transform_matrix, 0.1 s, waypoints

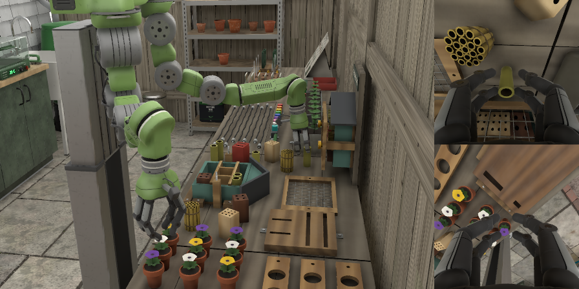R 293 -573 208, 1 1 -100, -71 -70 -1, 20, tips 19 -18 147, 18 18 147, -18 18 146, -18 -18 147. L 594 318 75, 17 0 -99, 0 100 0, 37, tips 18 27 147, 18 -26 147, -18 -22 145, -18 22 145. Base. Camera 609 -1493 771, -18 92 -35, 98 18 -3
right matrix: 0.705 -0.709 0.007 0.293 -0.709 -0.705 0.006 -0.573 0.001 -0.009 -1.000 0.208; gripper: 0.020; thumb: 0.019 -0.018 0.147; index: 0.018 0.018 0.147; middle: -0.018 0.018 0.146; ring: -0.018 -0.018 0.147
left matrix: -0.985 0.002 0.171 0.594 0.002 1.000 -0.003 0.318 -0.171 -0.003 -0.985 0.075; gripper: 0.037; thumb: 0.018 0.027 0.147; index: 0.018 -0.026 0.147; middle: -0.018 -0.022 0.145; ring: -0.018 0.022 0.145
base: 0.000 0.000 0.000

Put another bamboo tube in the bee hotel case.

right matrix: 0.705 -0.709 0.007 0.293 -0.709 -0.705 0.006 -0.573 0.000 -0.009 -1.000 0.208; middle: -0.018 0.018 0.147
left matrix: -0.986 -0.002 0.169 0.594 -0.002 1.000 0.000 0.318 -0.169 -0.001 -0.986 0.075; gripper: 0.040; thumb: 0.018 0.028 0.147; index: 0.018 -0.028 0.147; middle: -0.018 -0.027 0.146; ring: -0.018 0.028 0.146
base: 0.001 0.000 0.000
